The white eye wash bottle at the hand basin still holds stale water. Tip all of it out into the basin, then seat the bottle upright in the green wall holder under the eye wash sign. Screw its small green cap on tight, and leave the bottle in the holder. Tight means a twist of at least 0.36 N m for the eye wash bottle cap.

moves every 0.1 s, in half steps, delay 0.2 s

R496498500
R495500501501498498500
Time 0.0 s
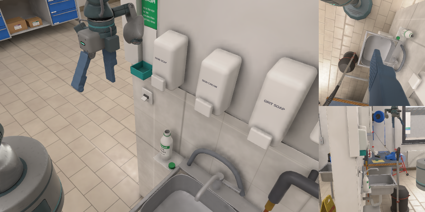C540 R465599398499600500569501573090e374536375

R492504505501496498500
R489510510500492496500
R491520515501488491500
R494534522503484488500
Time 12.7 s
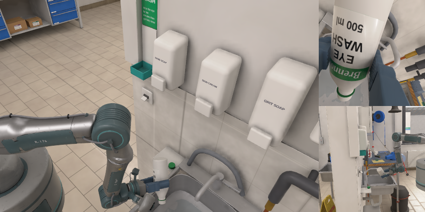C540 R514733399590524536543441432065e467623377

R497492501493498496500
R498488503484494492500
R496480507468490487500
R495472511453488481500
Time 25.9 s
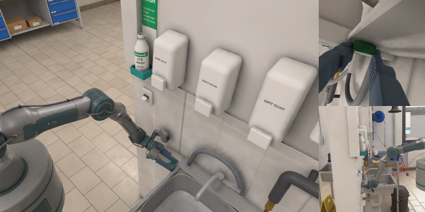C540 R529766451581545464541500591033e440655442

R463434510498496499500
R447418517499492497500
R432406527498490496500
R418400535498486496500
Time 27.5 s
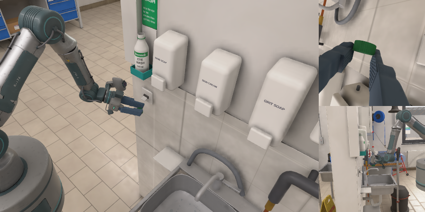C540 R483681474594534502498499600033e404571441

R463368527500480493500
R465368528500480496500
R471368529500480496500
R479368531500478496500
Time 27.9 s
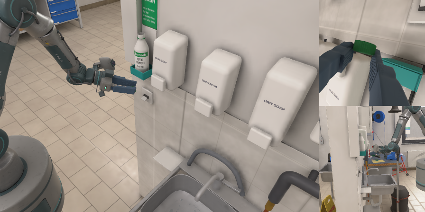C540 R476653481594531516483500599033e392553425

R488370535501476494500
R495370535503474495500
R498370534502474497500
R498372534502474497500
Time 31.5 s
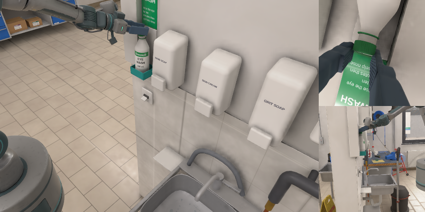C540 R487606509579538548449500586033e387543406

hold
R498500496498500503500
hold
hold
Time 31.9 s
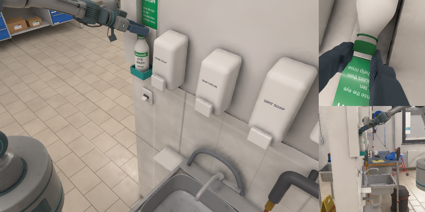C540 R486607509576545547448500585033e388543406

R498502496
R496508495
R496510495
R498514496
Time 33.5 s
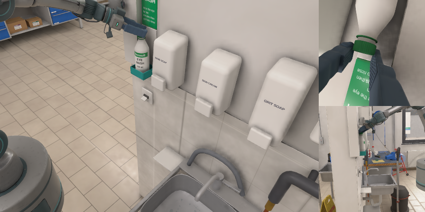C540 R488607507588545517481500598033e389548417

R499508497
R502502497
R502500497
R499500497
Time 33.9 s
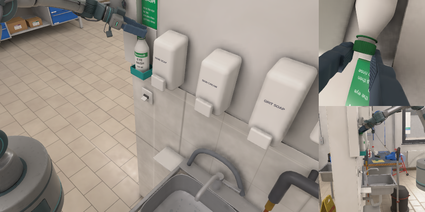C540 R489607507588545516482500598033e389549418

hold
hold
R498500496500500500516
hold
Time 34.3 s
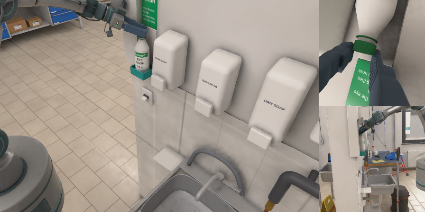C540 R489607507588545515483500598033e389549418

hold
hold
hold
hold
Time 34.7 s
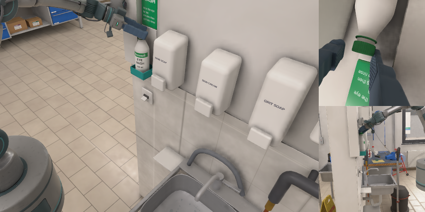C540 R489608507588546515483500598049e389548418

R498496499501500498500
R497496501
R496498502501496494500
R495496504502490489500
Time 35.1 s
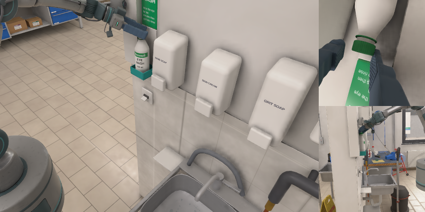C540 R489607508588545516483500598049e389549418

R492494505506482483500
R491492504508474475500
R489494503511468470500
R487494502514464466500
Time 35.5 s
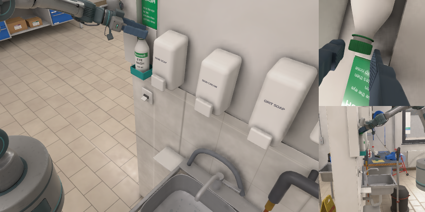C540 R488607509590533528471500596049e388547414

R487494502515462467500
R486494503515460472500
R485494502514456478500
R483494501512452484500
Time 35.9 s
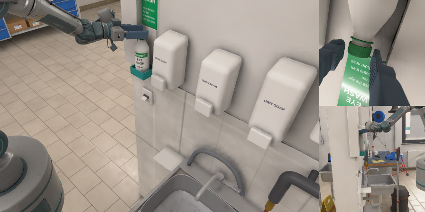C540 R485606510584509553446500584049e389545410

R482496499508450491500
R483496497505448496500
R485496498501448498500
R486498496500446500500
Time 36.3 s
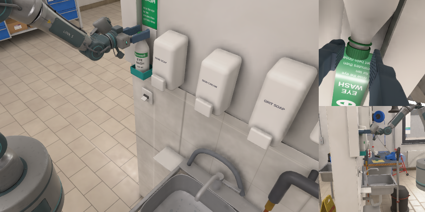C540 R482606510561500579421500561049e394545405

R486498496498450499500
R487498494498454499500
R487496494500464500500
R489498495500476500500
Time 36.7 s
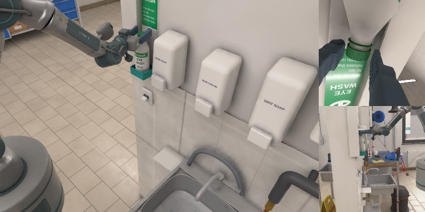C540 R480606509529500596404500529049e402546402

R491496499501486498500
hold
hold
hold
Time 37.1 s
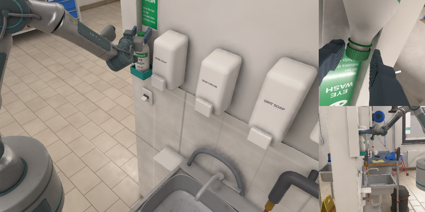C540 R479606508518500598402500518049e406548402

hold
hold
R495496501
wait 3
R506498494500500500460
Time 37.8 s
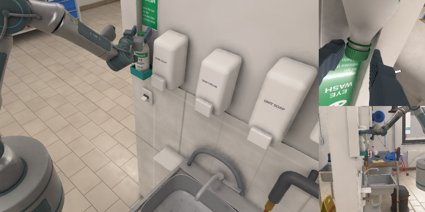C540 R479606509518500598402500518049e406548402

R511500490500500500460
R510500492500500500460
R502498497500500500467
hold
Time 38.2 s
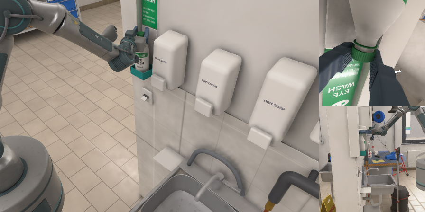C540 R481606508518500598402500518032e407548402

R497500498
R495504497
R493508496
R492514498498500499500
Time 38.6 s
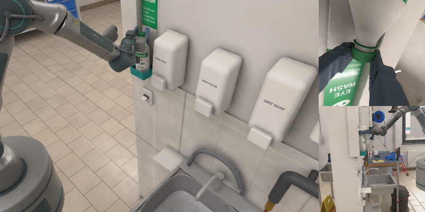C540 R481606507518499598402500518032e407548402

R494518499
hold
hold
R500518500496510502500
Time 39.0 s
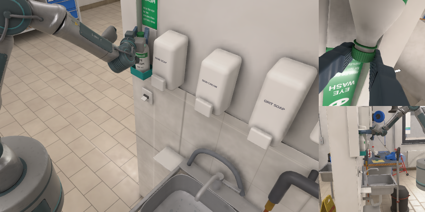C540 R480606507518498598402501518032e407549402

R500518500498522503500
R501518503499534502500
R502518504497544501500
R505518503498548503500
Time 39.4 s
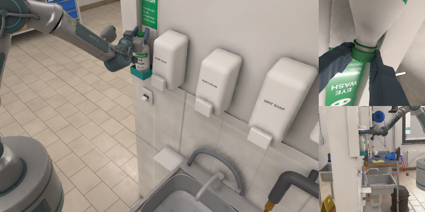C540 R481606508531498595405501531032e403547402

R506516501498550503500
R506516501498550503500
R505516499500550504500
R507516497500550504500
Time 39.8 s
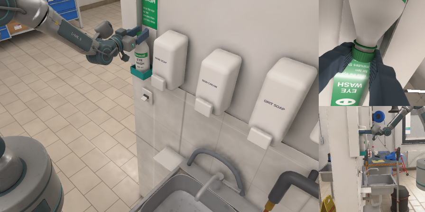C540 R483606508561498579421501561032e395545405

R505516496500550504500
R505518496500550504500
R503518495500550504500
R503518495500550504500
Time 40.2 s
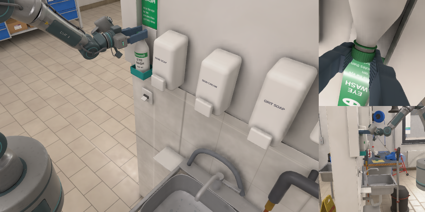C540 R486606508585498553447501585032e391547413

R501518494500548504500
R500520493501540505500
R499520495501530505500
R496520495501516505500
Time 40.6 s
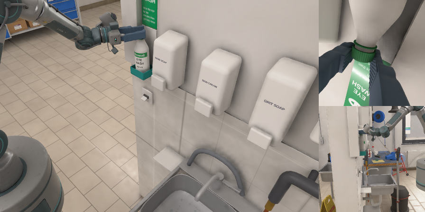C540 R487606507597498524477501597032e391552424

R498518496
R498510496
R500502496
R499500497
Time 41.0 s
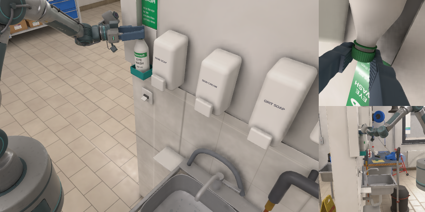C540 R488606507599499517483501599032e390553426

hold
hold
hold
hold
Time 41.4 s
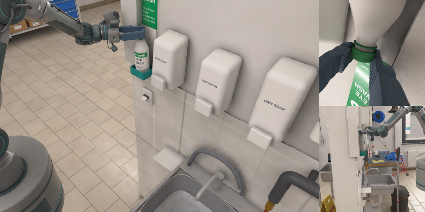C540 R488606507599500517483501599032e390553425

hold
R498500496500502500517
hold
hold
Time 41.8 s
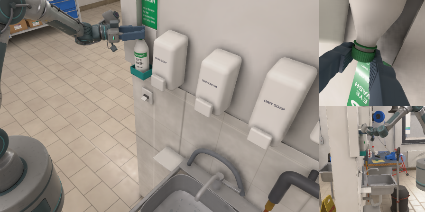C540 R488606507599500516484500599032e390553425

hold
hold
R498496499502498501500
R496496502502494501500
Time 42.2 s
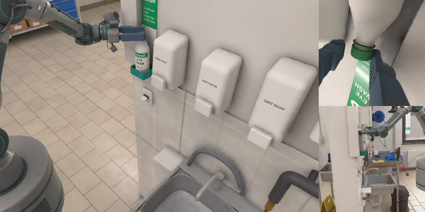C540 R488607507599500516484501599049e390553426

R495496504500488500500
R493496503500478500500
R491498504500466500500
R489496503501456498500
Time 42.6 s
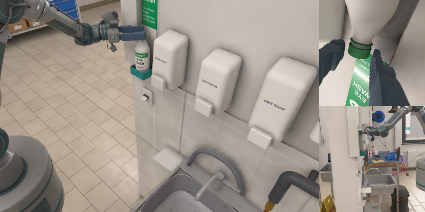C540 R487606508597500525475500597049e390551423

R487496502500450500500
R486498501500448500500
R486498501500448500500
R484498500498446499500
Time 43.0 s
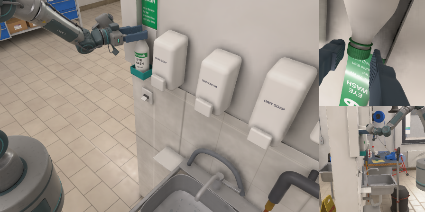C540 R484606509583499556444500583049e391546412

R485498498498446499500
R484498495500446500500
R484498495500446500500
R484498495500448500500
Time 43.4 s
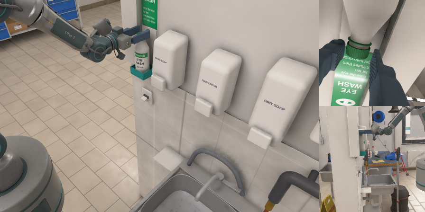C540 R482606509556500583417500556049e395545404

R487498494500452500500
R489498495500460500500
R489498495500470500500
R490498497500482500500
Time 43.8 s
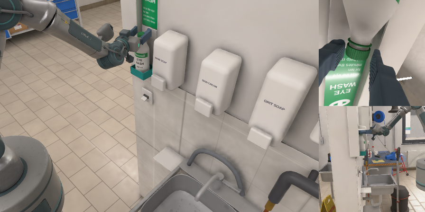C540 R480606508526500597403500526049e403547401

R494496499501492498500
hold
hold
R497496501500500500460
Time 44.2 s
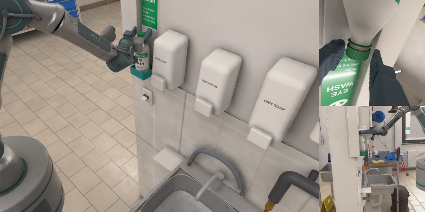C540 R479607508518500598402500518049e406548401

R504496498500500500460
R510496495500500500460
R508498495500500500460
R501498498498500499490
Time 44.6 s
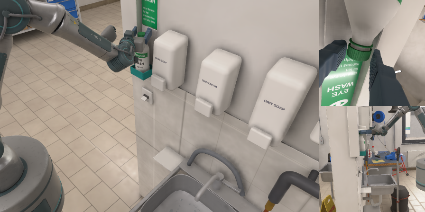C540 R480606507518500598402500518033e407548401

R497498501498500499490
R496498500500500500490
R496502500
R495506497
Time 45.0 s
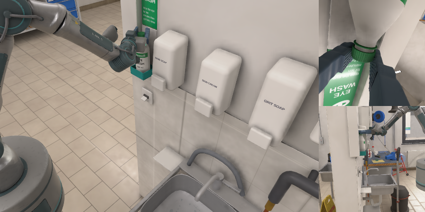C540 R481606507518500598402500518032e407548401

R492512498
R492516498
hold
hold
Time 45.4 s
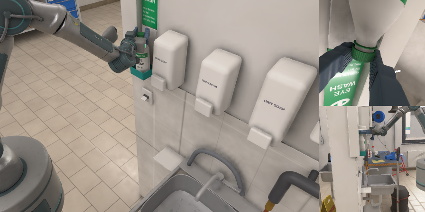C540 R480606507518499598402501518032e407548401

R498518503498510503500
R500518504499520502500
R501516505499534502500
R504516505499544502500
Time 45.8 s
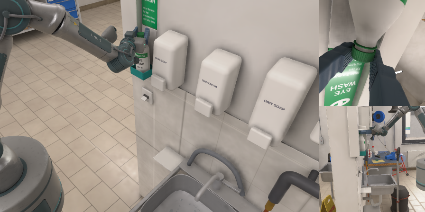C540 R481606507524499597403501524032e405548402

R504516505499548502500
R505516503499550502500
R506516501500550504500
R504516500500550504500
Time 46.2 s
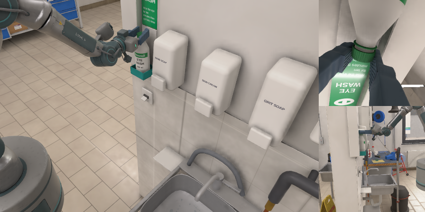C540 R483606508554498584416501554032e397545404

R505516499500548504500
R505516499500548504500
R505516496500550504500
R503516495500550504500
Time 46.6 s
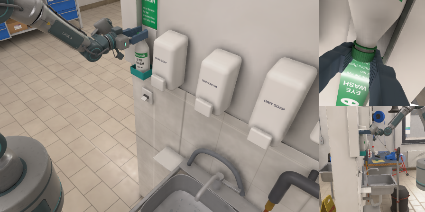C540 R485607508579498561439501579032e392546410

R503516495501550505500
R503518495501548505500
R500518496501540505500
R498518496501528505500
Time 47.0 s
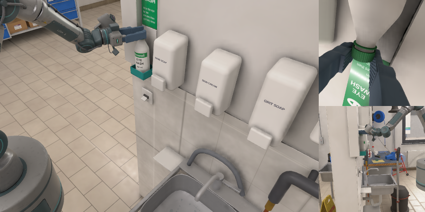C540 R487606507595498530470501595032e391551421

R496518495501516505500
hold
R498510496
R499502497
